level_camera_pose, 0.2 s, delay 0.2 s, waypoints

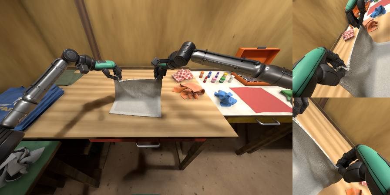R 66 281 480, -8 98 19, -38 -21 90, 0, tips 14 50 120, 23 54 126, 4 57 126, -12 49 122, -28 51 109. L -163 285 480, 27 94 20, -76 34 -55, 0, tips 16 -48 120, 22 -59 125, 4 -58 124, -12 -54 121, -27 -56 109. Base. Head 0 32. Camera 1262, 0 66 75, 100 0 0
R516570370492598519462479590000t500500500i500500500m500500500r500500500l500500500 L459571370527594520424534445000t500500500i500500500m500500500r500500500l500500500 B500500500 E500500

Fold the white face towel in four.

R516571368492598519462479590000t505521487i496482491m501489495l500501500 L459572369528594520423535446000t504479488i498519492m500506497l500499500 B500499500
